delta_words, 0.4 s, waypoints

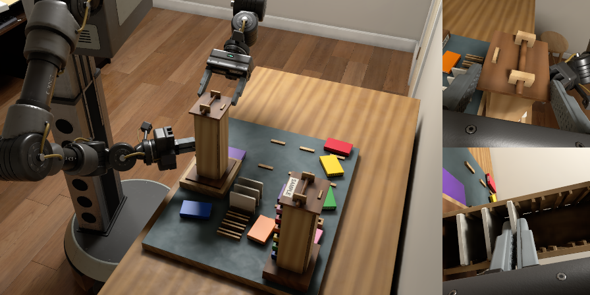R -55 799 974, 96 0 27, 0 -100 0, 4. L -9 667 1000, -34 47 -81, -92 0 39, 81. Base. Camera 1756, 0 64 77, 100 0 0

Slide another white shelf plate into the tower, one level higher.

R right 5 near 3 tipaway 0 close 4 L right 0 tipaway 0 close 10
